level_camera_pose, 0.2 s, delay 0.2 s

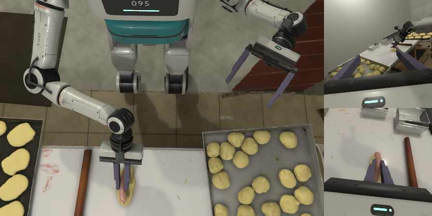R -132 913 -55, -6 69 -73, -100 0 8, 17. L 261 747 226, -59 7 -80, -79 18 59, 128. Camera 1766, 0 97 23, 100 0 0
R467728236494569427400500508017 L565687306441507420421518559128

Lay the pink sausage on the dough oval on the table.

R467729236494568427400500508016
